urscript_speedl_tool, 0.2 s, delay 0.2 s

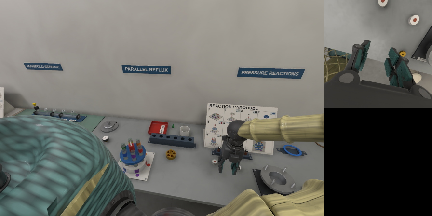R 290 642 459, -1 100 0, 98 1 -20, 48. Base. Camera 789, -2 54 84, 100 4 0

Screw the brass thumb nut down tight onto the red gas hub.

speedl(in_tool([-0.042, 0.194, 0.111, 0.00, 0.00, 0.00]), a=5)
rq_move(145)
set_base([0.000, 0.000, 0.00])
